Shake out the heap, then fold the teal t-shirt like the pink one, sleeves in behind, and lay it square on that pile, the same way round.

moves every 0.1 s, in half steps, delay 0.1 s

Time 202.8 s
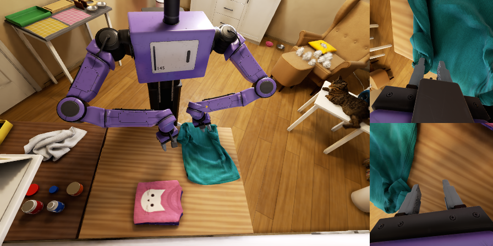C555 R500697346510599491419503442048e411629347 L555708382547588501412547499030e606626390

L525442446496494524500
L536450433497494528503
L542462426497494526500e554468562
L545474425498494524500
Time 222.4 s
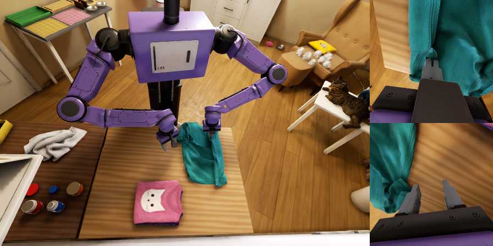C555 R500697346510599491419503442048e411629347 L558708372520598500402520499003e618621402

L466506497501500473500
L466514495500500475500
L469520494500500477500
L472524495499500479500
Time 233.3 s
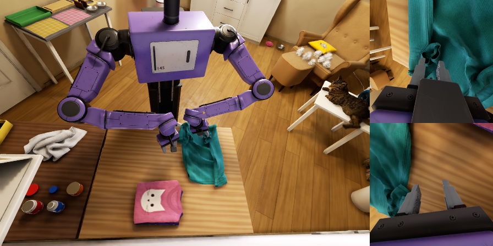C555 R500696341507600493413503451048e413628346 L551708372547588501412547499028e601625385

R526498434507534506500 L446456502500500525500e510488503
R532500434507532506500 L438460500498500532504e514494510
R540500434507530506500 L429466502498500539500e515502514
R544500435507530506500 L423474502498500539503e511510513
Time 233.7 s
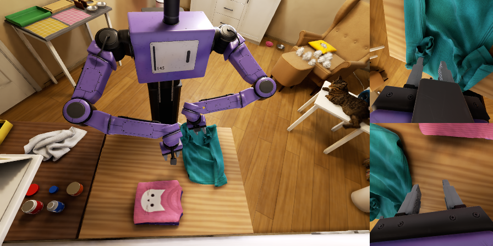C555 R504696330503600497405502470048e420627343 L543700372537593501407537499036e601622384

R551502441504528501500 L420484504499500537500e503520511
R556504446502526499500 L418492503500500533500e493524504
R564512453502522494500 L418504505500500531500e483530502
R568516456500522492500 L418510505499500527504e478532498
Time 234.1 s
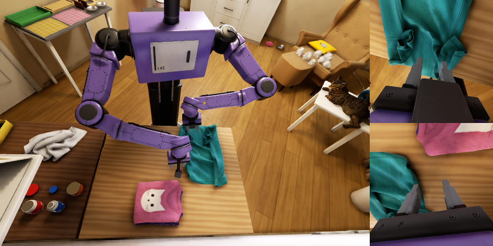C555 R512696319501600501401501486048e431627341 L530697372516599500401516499039e602624386

R563518465500518492500 L429512504498500522500e478530498
R552516475498514493500 L441512503499500518500
R533510486 L465508501
hold
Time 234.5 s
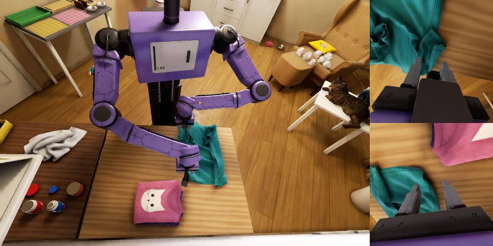C555 R522699313504600501400504497048e442629341 L518699373502600500400502499043e598629385

hold
R500500500500500500500
hold
hold
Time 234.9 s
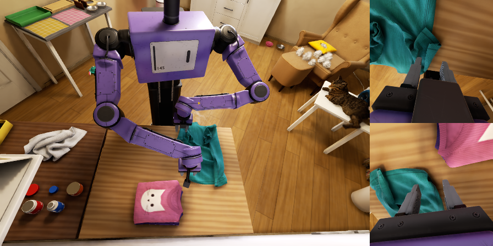C555 R524700312505600500400505499048e444629341 L516699373500600500400500499043e598630385

hold
R502512509501500498497 L498512506499500496500
R502524515499500496495 L497528512500500492500
R504544526500500492500e486528513 L497548520500500484500e466524489
R503558528499500489500e483536516 L498560522501498480500e457530489
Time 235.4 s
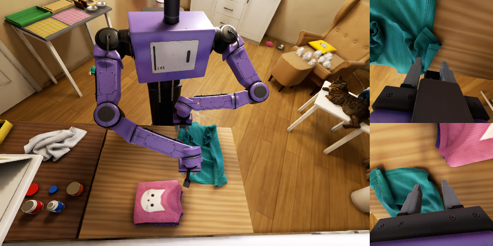C555 R524701313506600501400506499043e444629342 L516701374502600500400502499043e596631385

R504570526499500489500e489540520 L499568520501500480500e455534490
R505572522499500489500e495536519 L500566515501500482500e458530493
R503564513e501530519 L504558509499500487500e469526498
R502550507 L505544505498500491500e479520503
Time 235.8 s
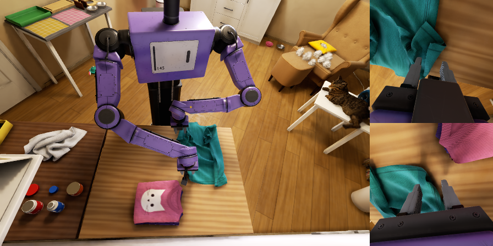C555 R525712317512599500401512499043e442635344 L515712377513599500401513499043e589636383

R501530502501500498500 L504526501499500496500
R501514502501500498500
hold
hold
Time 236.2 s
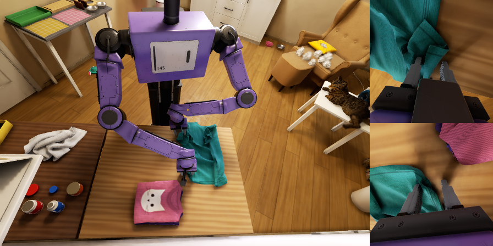C555 R525718318514599500401514499043e443638346 L516717378517599500401517499043e587638383

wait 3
L500500500
R500502500 L500502500
R500506500 L500504500
hold
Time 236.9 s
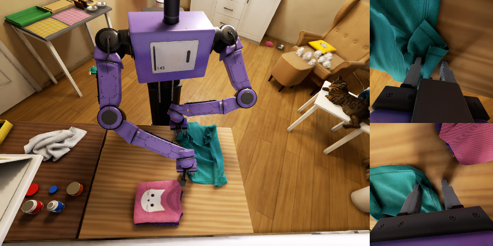C555 R525718318514599500401514499043e443638346 L516717378517599500401517499043e587638383

R502508501
hold
L500502500
R500506500 L502504501
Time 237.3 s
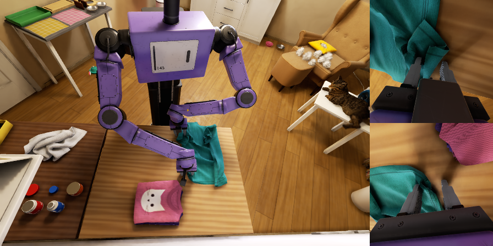C555 R525719318514599500401514499043e443638346 L516718378517599500401517499043e587639383

R500504500
hold
hold
hold
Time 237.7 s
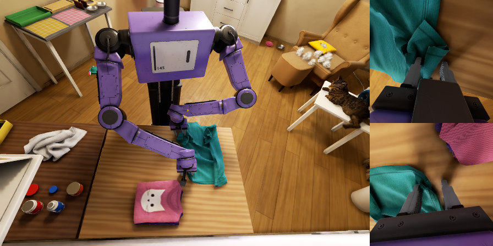C555 R525719318513599500401513499043e443638346 L516718378517599500401517499043e587639384

L501502498
L501504498
R500506500
L500506500
hold
L500504500
hold
R500504500
R502504501501500498493 L502504501500500500494
R504504501
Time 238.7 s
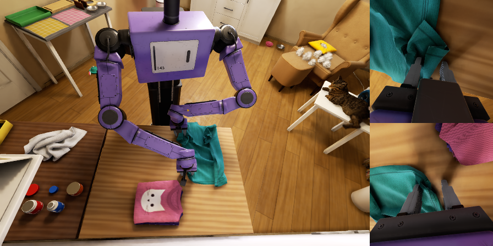C555 R525719318513599500401513499041e443638346 L516718378517599500401517499042e587639384

R504504499500500500494 L504504499500500500489
R506504500 L504502499
R506502500500500500493 L506502500501500498494
R509502498
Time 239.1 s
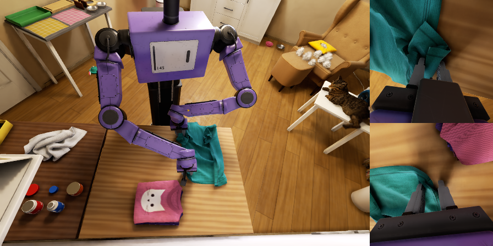C555 R526719318513599500401513499023e444638346 L517719378517599500401517499024e587639384

R508502500501500498493 L504502499500500500494
R508502500 L504502499
R506502500500500500494 L504502499500500500494
R506502500 L506502500
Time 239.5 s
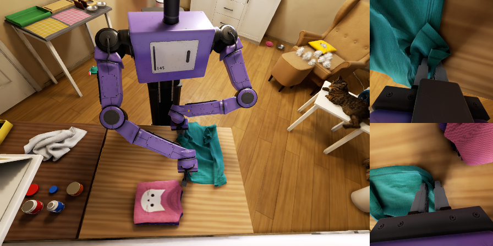C555 R527719318514599500401514499011e445638347 L517719378517599500401517499012e587639384

R506504500500500500496 L506504502500500500496
hold
R504506499 L504504501
R504504499 L506502500
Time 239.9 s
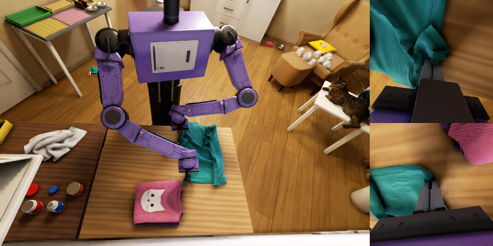C555 R528719318514599500401514499006e446638347 L518719378517599500401517499007e588638384

R506504500
hold
hold
hold
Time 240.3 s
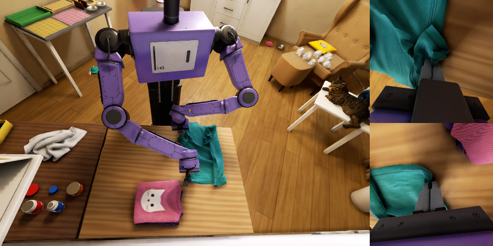C555 R529719318514599500401514499006e446638347 L518719378517599500401517499007e589638384

hold
R500498500499500502500 L502492499
R500492500499500504500 L502480501499500502500
R500484500498500506500 L504462501501500504500
R502478501498500508495 L506450502500498506500e529476501
R502474501497500510500 L510442503500498508500e537474508
